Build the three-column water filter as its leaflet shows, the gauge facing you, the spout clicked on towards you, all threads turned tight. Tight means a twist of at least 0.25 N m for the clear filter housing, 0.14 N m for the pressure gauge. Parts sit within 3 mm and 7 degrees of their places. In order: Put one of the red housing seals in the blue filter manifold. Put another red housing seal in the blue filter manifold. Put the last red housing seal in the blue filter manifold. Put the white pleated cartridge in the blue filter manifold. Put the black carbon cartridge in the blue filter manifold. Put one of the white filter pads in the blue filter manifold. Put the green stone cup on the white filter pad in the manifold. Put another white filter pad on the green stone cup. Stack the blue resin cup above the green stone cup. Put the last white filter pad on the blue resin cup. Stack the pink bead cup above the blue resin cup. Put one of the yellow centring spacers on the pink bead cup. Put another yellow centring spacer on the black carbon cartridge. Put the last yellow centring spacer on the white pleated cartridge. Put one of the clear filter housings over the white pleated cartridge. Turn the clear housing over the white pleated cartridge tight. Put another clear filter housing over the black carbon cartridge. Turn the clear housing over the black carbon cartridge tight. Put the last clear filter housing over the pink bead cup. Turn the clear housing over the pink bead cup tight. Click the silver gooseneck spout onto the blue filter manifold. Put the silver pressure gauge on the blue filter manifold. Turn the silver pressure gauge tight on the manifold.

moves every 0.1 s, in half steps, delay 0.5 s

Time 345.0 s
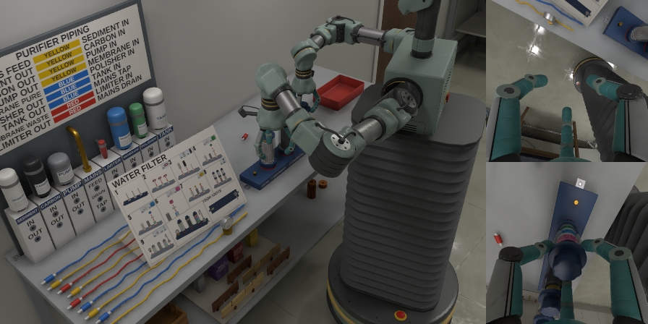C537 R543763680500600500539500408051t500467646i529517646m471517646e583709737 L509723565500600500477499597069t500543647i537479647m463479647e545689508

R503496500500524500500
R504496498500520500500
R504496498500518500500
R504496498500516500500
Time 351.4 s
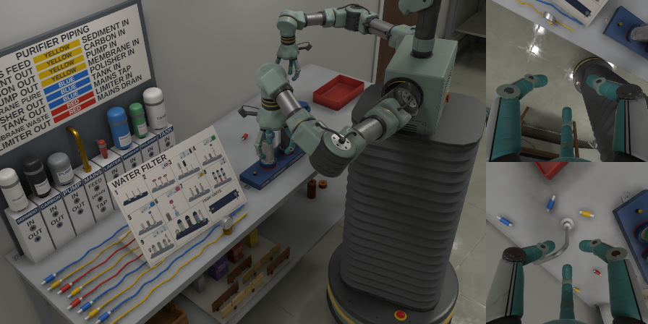C537 R533760742500600500468500405043t500471646i525515647m475515647e603704754 L509723564500600501477499597069t500543647i537479647m463479647e545689508

Rt500494503i509505504m492505504
hold
hold
Rt500502501i499499502m501499502
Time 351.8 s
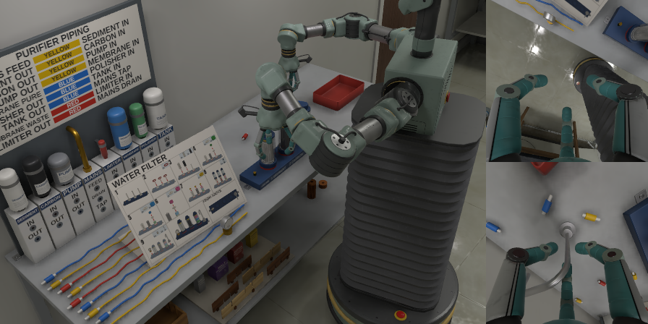C537 R533773743500600500467500405020t500480644i514509643m485508643e603713753 L509723565500600500477499597069t500543647i537479647m463479647e545689508

Rt500505501i497498501
Rt500505500
Rt500506500i495497500m505497500
Rt500506500i495497500m505497500
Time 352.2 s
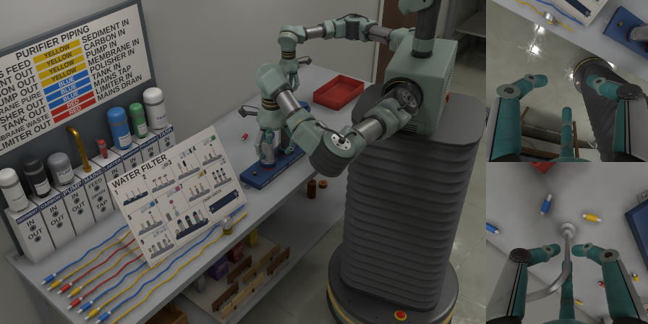C537 R533773743499600500467500405029t500477646i519511646m481511646e603713753 L509723564500600500477499597069t500543647i537479647m463479647e545689508

Rt500506500i495497500m505497500
Rt500506500i495497500m505497500
Rt500506500i495497500m506497500
Rt500506500i495497500m506497500
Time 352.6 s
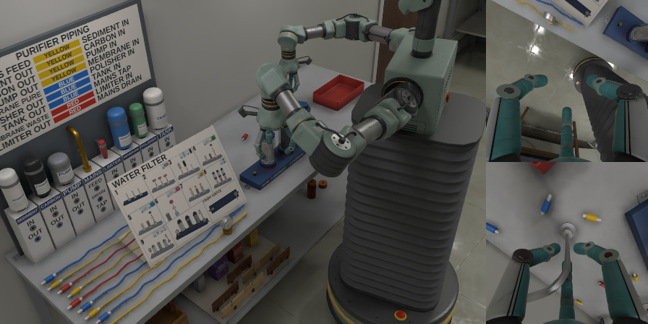C537 R533773743499600500467500405025t500480647i518510647m482510647e603713753 L509723564500600500477499597069t500543647i537479647m463479647e545689508

Rt500506499i494497499m506497499
Rt500505497i493496496m507496496
Rt500513492i483490488m517490488
Rt500521486i474485479m526484478
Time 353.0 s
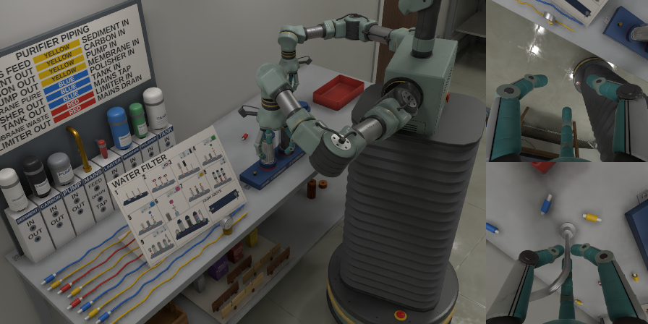C537 R533773743499600500467500405012t500487647i513507647m488507647e603713753 L509723564500600500477499597069t500543647i537479647m463479647e545689508

Rt500523485i471484477m528483476
R503494500i472484477m528484477
R503476497500498500500
R505456494500494500500
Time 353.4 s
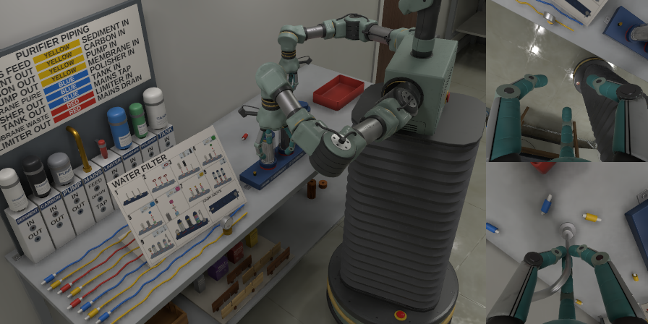C537 R533773743499600500467500405004t500491647i509505647m491505647e603713753 L509723565500600500477499597069t500543647i537479647m463479647e545689508

R509436484500480500500
R517430472500464500500
R522436463500446500500
R524452457500430500500
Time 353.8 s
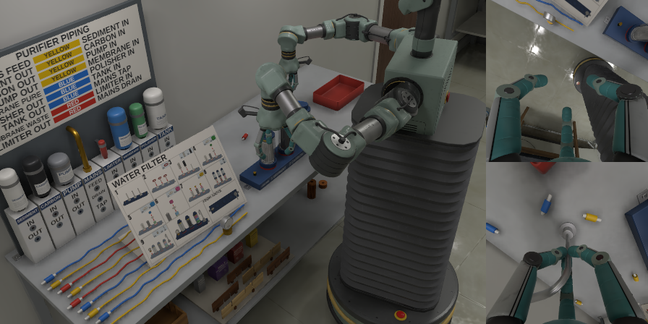C537 R533773742500600500468500405002t500492646i509505646m492504647e603712753 L509723565500600500477500597069t500543647i537479647m463479647e545689508

R525468450500412500500
R526478446500396500500
R529486446498386499500e498482499
R528490447498384499500e497484497
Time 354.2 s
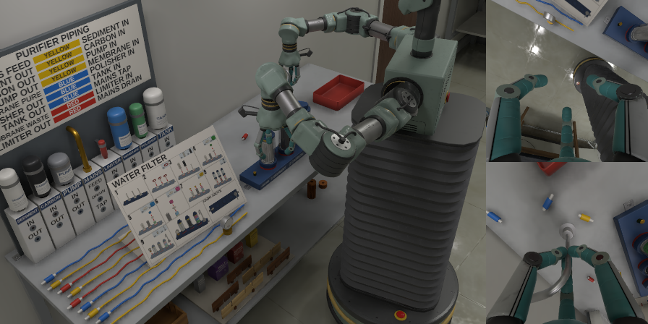C537 R535761738499600500487500401002t500492646i509505646m492504647e604705755 L509723565500600500477499597069t500543647i537479647m463479647e545689508

R528492450498382499500e497486497
R527492451500382500500
R525492453500382500500
R525492453500382500500
